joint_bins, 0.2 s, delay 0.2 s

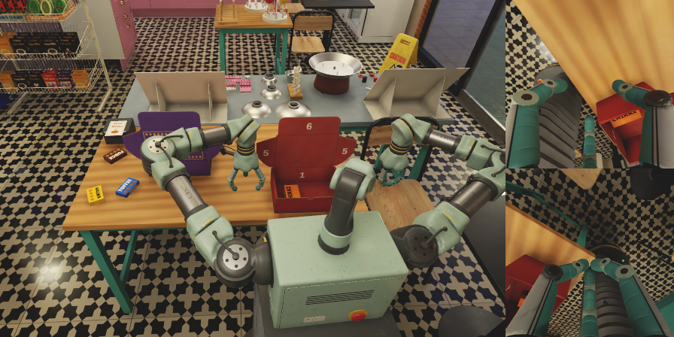R joints 121 65 -115 114 -111 107 12, 418 -356 134, -1 0 -100, -100 0 1, 4, tips 0 -10 147, 9 5 146, -8 5 147. L joints 108 36 -99 108 -109 104 35, 464 150 137, 0 -1 -100, 100 -6 0, 76, tips 0 46 146, 40 -23 147, -40 -23 147. Torso joints 245. Base. Camera -390 232 985, 73 -9 -67, -11 -99 1

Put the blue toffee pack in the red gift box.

128 128 128 128 128 128 128 7 128 128 128 128 128 128 128 128 128 132 144 124 133 126 130 116 137 128 128 128 128 128 128 128 128 128 128 128 128 128
